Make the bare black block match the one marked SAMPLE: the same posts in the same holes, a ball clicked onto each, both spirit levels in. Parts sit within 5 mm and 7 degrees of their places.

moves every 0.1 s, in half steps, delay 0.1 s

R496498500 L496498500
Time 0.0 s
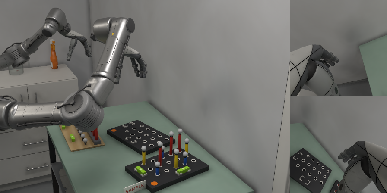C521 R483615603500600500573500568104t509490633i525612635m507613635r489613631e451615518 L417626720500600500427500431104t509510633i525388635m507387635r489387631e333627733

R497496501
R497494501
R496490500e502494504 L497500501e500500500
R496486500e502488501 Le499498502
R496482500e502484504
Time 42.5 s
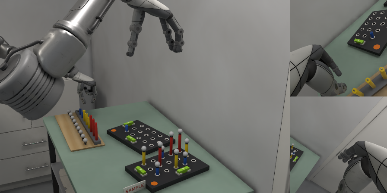C521 R504558484500600500592500539104t509490633i525612635m507613635r489613631e445558414 L430670678500600500404500472009t516468634i516431635m507453580r489456571e318602684

L472548518
L489534507
L497518501
hold
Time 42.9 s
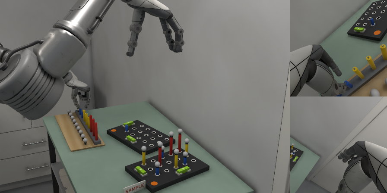C521 R504558484500600500592500539104t509490633i525612635m507613635r489613631e445558414 L423679683500600500404500472009t516468634i516431635m507453580r489456571e313604682

hold
hold
hold
L497514498
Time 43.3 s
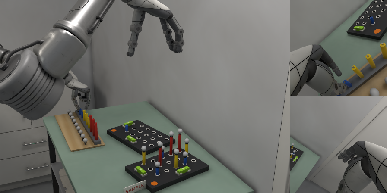C521 R504558484500600500592500539104t509490633i525612635m507613635r489613631e445558414 L423680683500600500404500472009t516468634i516431635m507453580r489456571e313604682

L497530498
L497532498
L497522501
L498510499
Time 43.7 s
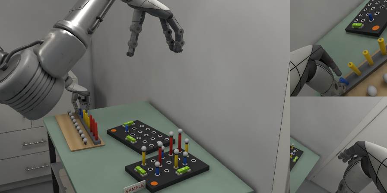C521 R504558484500600500592500539104t509490633i525612635m507613635r489613631e445558414 L423684683500600500404500472009t516468634i516431635m507453580r489456571e313608681

L498502499
hold
hold
Lt500496500i500502500
Lt501495500i500504500
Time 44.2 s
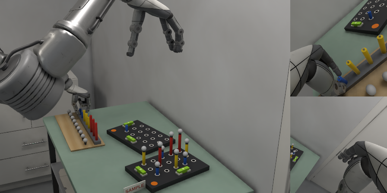C521 R504558484500600500592500539104t509490633i525612635m507613635r489613631e445558414 L423686683500600500404500472009t516467634i516431635m507453580r489456571e313609681

Lt501495500
Lt501495500i501504500
Lt501496500i501504500
Lt501496500i501504500
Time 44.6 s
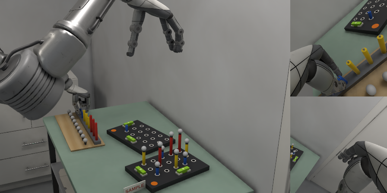C521 R504558484500600500592500539104t509490633i525612635m507613635r489613631e445558414 L423686683500600500404500472002t516462634i517435635m507453580r489456571e313609681

Lt500497499i500503499
Lt501491497i501508497m500500497r500500498
Lt501486495i502513495r500500497
Lt501486495m500500496r500500497
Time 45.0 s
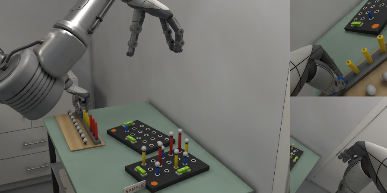C521 R504558484500600500592500539104t509490633i525612635m507613635r489613631e445558414 L423686683500600500404500472000t517460634i517437635m507453579r489456570e313609681

L498488499t501486495i502514495m500500497r500500497
L498470499t501486495m500500497r500500497
L510450495t501487495m500500497r500500497
L531434484t501487495m500500497r500500497e527468514
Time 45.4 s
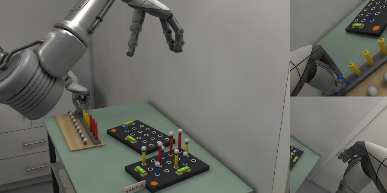C521 R504558484500600500592500539104t509490633i525612635m507613635r489613631e445558414 L423682683500600500404500471000t517460634i517437635m507453575r489456566e313607681

L554436472t501487495m500500497r500499497
L580450462t501486495m500500497r500499497
L595466452t501486496m500500497r500499497
L599478450t501486496m500500497r500499498
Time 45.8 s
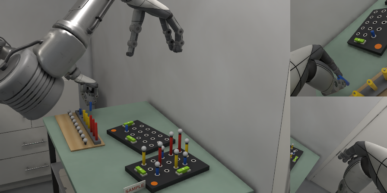C521 R504558484500600500592500539104t509490633i525612635m507613635r489613631e445558414 L436671676500600500404500472000t517460634i517437635m507452571r489455562e323605684

L600486451t501486496m500499497
L600492451t501486495r500498499
L599496450t501486495
L599500450t501486495
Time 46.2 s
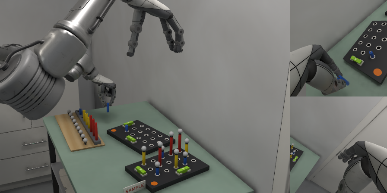C521 R504558484500600500592500539104t509490633i525612635m507613635r489613631e445558414 L456669667500600500404499472000t517460634i517437635m507451568r489454561e344614681

L600504451t501487495
L599508453t501487495e604520456
L599510453t501486495e603514450
L597512452t501486495e600512444
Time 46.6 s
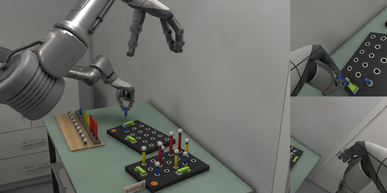C521 R504558484500600500592500539104t509490633i525612635m507613635r489613631e445558414 L480670656499600500404499472000t517460634i517437635m507451568r489453560e367620673

L597516452t501486495
L596520453t501486495
L586524459t501486495
L572526467t501487495
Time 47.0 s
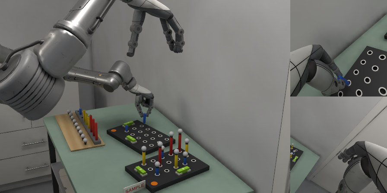C521 R504558483500600500592500539104t509490633i525612635m507613635r489613631e445557414 L501674645499600500404499472000t517460634i517437635m507451568r489453560e388622660

L546526479t501487495
L517528492t501487495
L499522502t501486496
Lt501487496
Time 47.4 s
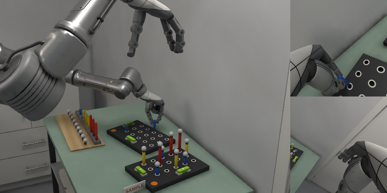C521 R504558483500600500592500539104t509490633i525612635m507613635r489613631e445557414 L510680641499600500404499472000t517460634i517437635m507451568r489453560e398623649

Lt501486496
Lt501486495
Lt501486495
L497502501t501486495
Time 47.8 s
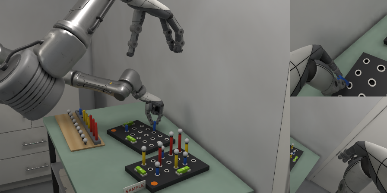C521 R504558483500600500592500539104t509490633i525612635m507613635r489613631e445557414 L510680641500600500404500472000t517460634i517437635m507451568r489453560e397624649

L498506503t501487495
L497508505t501487495
L498508503t501487495
L498510503t501487496
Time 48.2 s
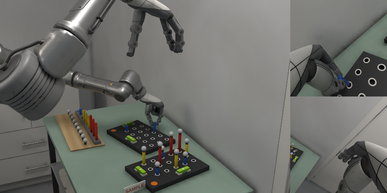C521 R504558483500600500592500539104t509490633i525612635m507613635r489613631e445557414 L510682642500600500404500472000t517460634i517437635m507451568r489453560e398625649

L497510501t501487496
L497510501t501487496
L496512500t501486496
L497498501t501486496
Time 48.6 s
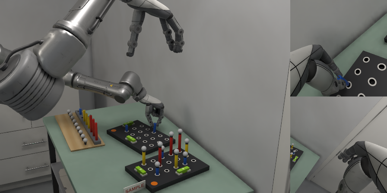C521 R504558483500600500592500539104t509490633i525612635m507613635r489613631e445557414 L511683642500600500404500472000t517460634i517438635m507451568r489453560e398625648

L496498502t501486496
Lt501486495
Lt501486495
Lt501486495
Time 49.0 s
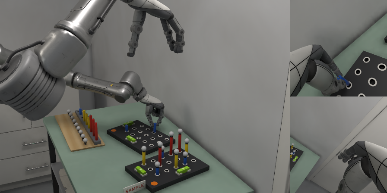C521 R504558484500600500592500539104t509490633i525612635m507613635r489613631e445558414 L511683642500600500404500472000t517460634i517437635m507451568r489453560e398625648

Lt501486495
Lt501486495
L497494501t501486495
L497490501t501486495
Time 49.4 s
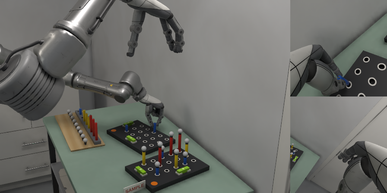C521 R504558483500600500592500539104t509490633i525612635m507613635r489613631e445558414 L510683642500600500404500472000t517460634i517437635m507451568r489453560e398625648

L497488501t501486495
L497488501t501486495
L497490501t500486495
Lt500486495
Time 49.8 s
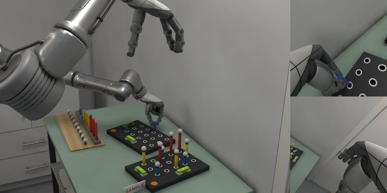C521 R504558483500600500592500539104t509490633i525612635m507613635r489613631e445557414 L510681642500600500404500472000t517460634i517437635m507451568r489453560e398625649

Lt500486495
Lt500486495
Lt500486495
L496502500t500486495
L493508500t500486495
L493510500t500486495
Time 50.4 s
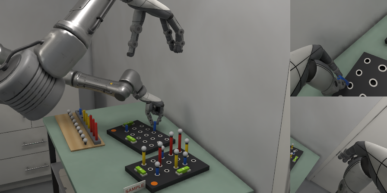C521 R504558483500600500592500539104t509490633i525612635m507613635r489613631e445557414 L510681642500600500404500472000t517460634i517437635m507451568r489453560e398625649

L496510500t500486495
L497510501t500486495
L497508501t500486495
L496510500t500487495
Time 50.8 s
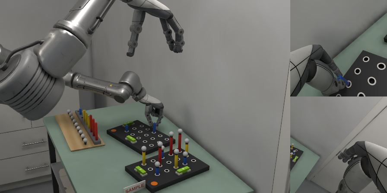C521 R504558483500600500592500539104t509490633i525612635m507613635r489613631e445557414 L510683642500600500404500472000t517460634i517437635m507451568r489453560e397626648

Lt500487496
L499500502t500487496
L498498503t500486496
Lt501486496
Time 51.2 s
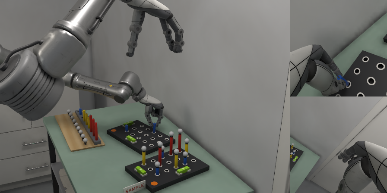C521 R504558483500600500592500539104t509490633i525612635m507613635r489613631e445558414 L510683642500600500404500472000t517460634i517438635m507451568r489453560e398626648

Lt500486496
Lt500486495
Lt500486495
Lt501486495
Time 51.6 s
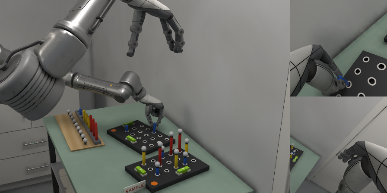C521 R504558483500600500592500539104t509490633i525612635m507613635r489613631e445558414 L510683642500600500404500472000t517460634i517438635m507451568r489453560e397626648

L497496501t500486495
L497492501t500486495
L497488501t500486495
L497486501t500486495
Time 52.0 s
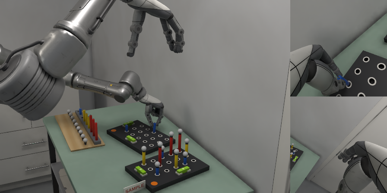C521 R504558483500600500592500539104t509490633i525612635m507613635r489613631e445558414 L510683642500600500404500472000t517460634i517437635m507451568r489453560e397625648

Lt500486495
Lt500486495
Lt500486495
Lt500486495
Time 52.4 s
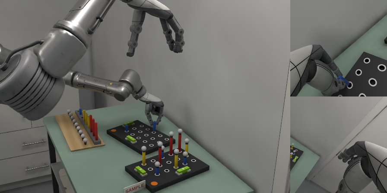C521 R504558483500600500592500539104t509490633i525612635m507613635r489613631e445557414 L510681642500600500404500472000t517460634i517437635m507451568r489453560e397625649

Lt500486495
Lt500486495
L495498501t500486495
Lt500486495
Lt500486495
Lt500486495
Lt500486495
Lt500486495
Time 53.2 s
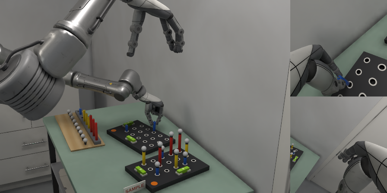C521 R504558483500600500592500539104t509490633i525612635m507613635r489613631e445557414 L510681642500600500404500472000t517460634i517437635m507451568r489453560e397625649

L497500501t500486495
L497504501t500486495
L497508501t500486495
L497510501t500486495
L497510501t500486495
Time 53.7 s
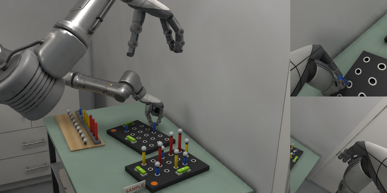C521 R504558483500600500592500539104t509490633i525612635m507613635r489613631e445557414 L510682642500600500404500471000t517460634i517437635m507451568r489453560e397625648

L497508501t500486495
L496510500t500487495
L497498501t500487496
Lt500487496
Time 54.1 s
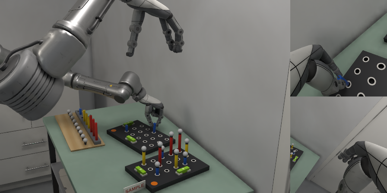C521 R504558483500600500592500539104t509490633i525612635m507613635r489613631e445557414 L510683642500600500404500472000t517460634i517438635m507451568r489453560e397626648

Lt500486496
Lt500486495
Lt500486495
Lt500486495
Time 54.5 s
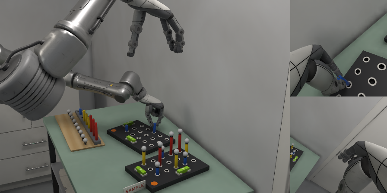C521 R504558484500600500592500539104t509490633i525612635m507613635r489613631e445558414 L510683642500600500404500472000t517460634i517438635m507451568r489453560e397626648

L496502502t500486495
L495506501t500486495
L495510501t500486496
L495514501t500486496
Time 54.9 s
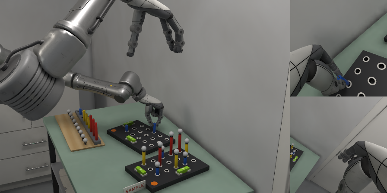C521 R504558483500600500592500539104t509490633i525612635m507613635r489613631e445557414 L510683642500600500404500472000t517460634i517438635m507451568r489453560e397626648

L497500501500500500500t500486496
L499498502t500486495
Lt500485495
Lt500486495
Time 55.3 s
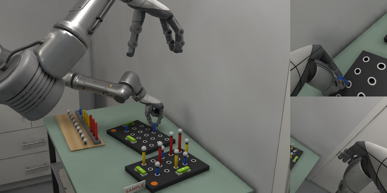C521 R504558484500600500592500539104t509490633i525612635m507613635r489613631e445558414 L510683642500600500404500472000t517460634i517438635m507451568r489453560e397626648

Lt500486495
Lt500486495
Lt500486495
L497498501t500486495
L497492501t500486496
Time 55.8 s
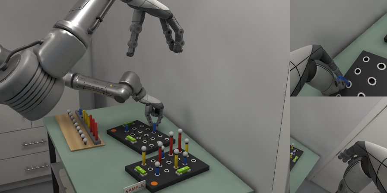C521 R504558483500600500592500539104t509490633i525612635m507613635r489613631e445558414 L510683642500600500404500472000t517460634i517438635m507451568r489453560e397626648

L496488502t500486495
L497486501t500486495
L496490500t500486495
Lt500486495
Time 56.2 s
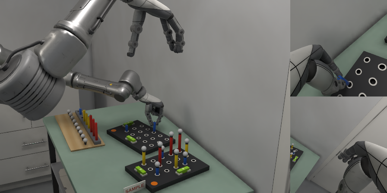C521 R504558484500600500592500539104t509490633i525612635m507613635r489613631e445558414 L510682642500600500404500472000t517460634i517438635m507451568r489453560e397625649

Lt500486495
Lt500486495
Lt500486495
L497504501t500486495
L497512501t500486495
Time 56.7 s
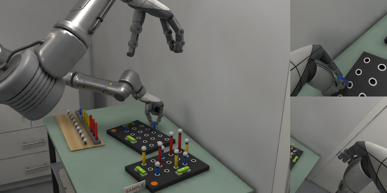C521 R504558483500600500592500539104t509490633i525612635m507613635r489613631e445557414 L510681642500600500404500472000t517460634i517438635m507451568r489453560e397625649

L497514501t500486495
Lt500486495
L496502500t500486496
Lt500486496
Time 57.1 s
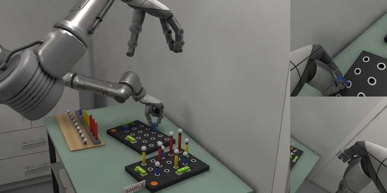C521 R504558483500600500592500539104t509490633i525612635m507613635r489613631e445557414 L510683642500600500404500472000t517460634i517438635m507451568r489453560e397626648

Lt500486495
Lt500486495
Lt500486495
Lt500486495
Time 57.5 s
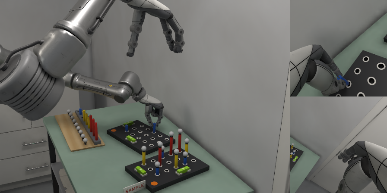C521 R504558483500600500592500539104t509490633i525612635m507613635r489613631e445558414 L510683642500600500404500472000t517460634i517438635m507451568r489453560e397626648

L497500501t500486495
L496498500t500486495
L495496501t500486495
L495496504t500486495
L498498503t500486495
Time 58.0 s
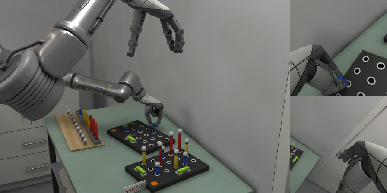C521 R504558483500600500592500539104t509490633i525612635m507613635r489613631e445558414 L510683642500600500404500472000t517460634i517438635m507451568r489453560e397626648

L497500501t500486495
L498502499t500486495
L497504501t500486495
L497504501t500486496
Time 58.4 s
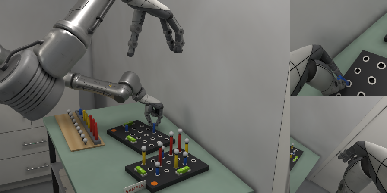C521 R504558483500600500592500539104t509490633i525612635m507613635r489613631e445557414 L510683642500600500404500472000t517460634i517438635m507451568r489453560e397626648

L497504501t500486496
L497504501t500486496
Lt500486495
Lt500486495
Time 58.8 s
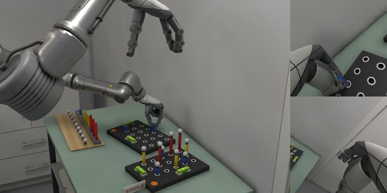C521 R504558483500600500592500539104t509490633i525612635m507613635r489613631e445558414 L510683642501600500404501472000t517460634i517438635m507451568r489453560e397626648

Lt500486495
Lt500486495
L497498501500500500500t500486495
Lt500486495
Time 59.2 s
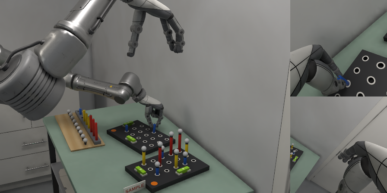C521 R504558484500600500592500539104t509490633i525612635m507613635r489613631e445558414 L510684642500600500404500472000t517460634i517438635m507451568r489453560e397627648

L497500501499500502500t500486495
L496502502t500486495
L496504502t500486495
L497504501t500486495
